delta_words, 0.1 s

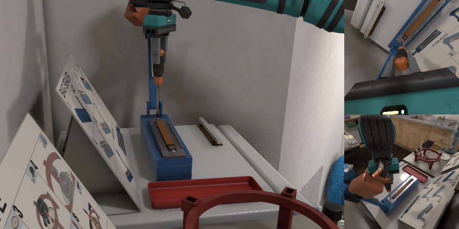R -32 175 1054, -1 100 3, -43 2 -90, 31. Camera 429, 1 31 95, 100 -2 0

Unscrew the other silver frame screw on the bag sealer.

R down 6 near 1 cw 7 close 9
